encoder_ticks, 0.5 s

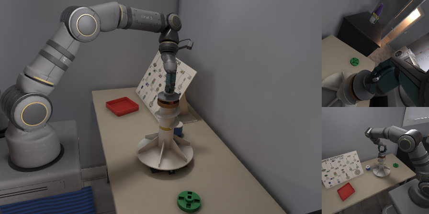R joints -27 34 -9 67 -24 102 128, 489 71 306, 0 0 -100, -34 -94 0, 25, tips 13 18 104, 18 56 105, 3 56 105. Torso joints 499. Base. Camera 193 -678 657, 30 83 -47, 95 -31 5
1746,2435,1951,2811,1773,3213,3501,25,13,18,104,18,56,105,3,56,105,499,0,0,2048

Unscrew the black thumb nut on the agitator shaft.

1739,2406,1958,2854,1746,3172,3459,7,14,31,101,17,46,102,3,50,103,499,0,0,2048
